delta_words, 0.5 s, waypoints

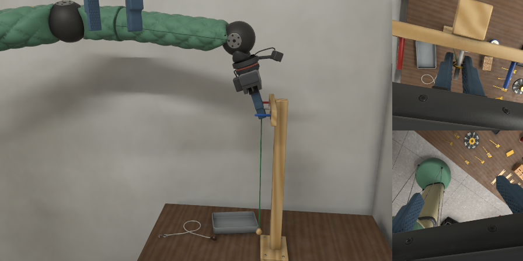R -128 6 575, 0 100 0, 67 0 -74, 110. L 171 256 948, 31 95 -5, -16 0 -99, 15. Camera 693, -1 30 95, 100 3 0

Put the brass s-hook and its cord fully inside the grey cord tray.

R away 1 tipaway 0 L left 33 up 3 away 7 close 3
